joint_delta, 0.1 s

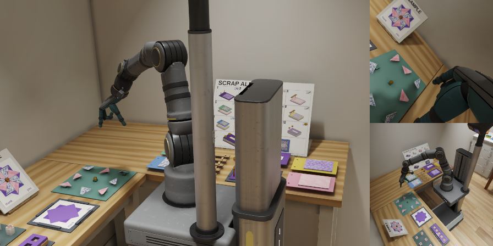R joints 52 13 16 101 23 47 -55, 445 -219 205, -13 0 -99, 99 9 -13, 60, tips 13 -11 103, 13 88 104, 5 36 62. Torso joints 533. Base. Camera -411 1059 734, 38 -86 -34, -92 -39 -5

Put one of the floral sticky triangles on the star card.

R623549653601483398443499t500500500i500501500m500500500 B500500500
